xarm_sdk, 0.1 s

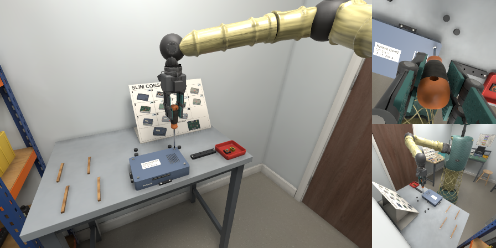R 756 -340 217, -1 1 -100, -40 -92 -1, 30. Base. Camera 329 110 472, 57 -70 -44, -77 -63 1
arm.set_servo_cartesian([756.2, -340.4, 217.0, -179.5, 0.6, -23.7])
arm.set_gripper_position(228)
base.move(0.0, 0.0, 0.0)

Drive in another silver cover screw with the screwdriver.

arm.set_servo_cartesian([757.1, -339.1, 212.7, -179.9, 0.5, -50.2])
arm.set_gripper_position(164)
